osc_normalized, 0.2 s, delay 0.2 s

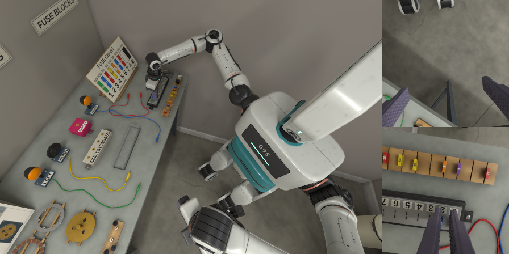R 306 -591 56, 0 0 -100, 70 71 0, 14. L 486 77 265, 0 0 -100, 0 100 0, 128. Base. Camera 557 29 881, -35 -37 -86, -85 51 13

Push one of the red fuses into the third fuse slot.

[-0.010, 0.236, -0.032, 0.000, 0.000, 0.000, 0.78, 0.000, 0.000, 0.000, 0.000, 0.000, 0.000, -1.00, 0.000, 0.000, 0.000]
